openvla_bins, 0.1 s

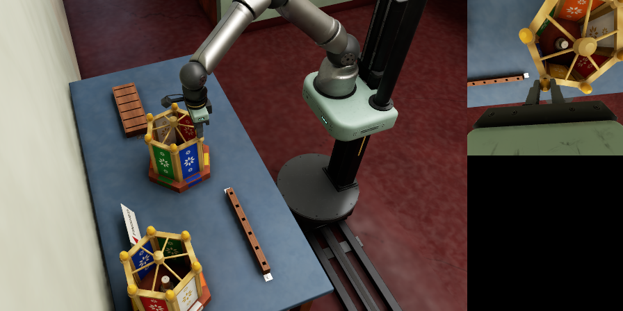R -112 -79 1339, 0 65 76, -33 -72 61, 20. Camera 1202, 0 -64 -76

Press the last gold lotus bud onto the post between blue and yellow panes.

128 129 129 128 128 128 3
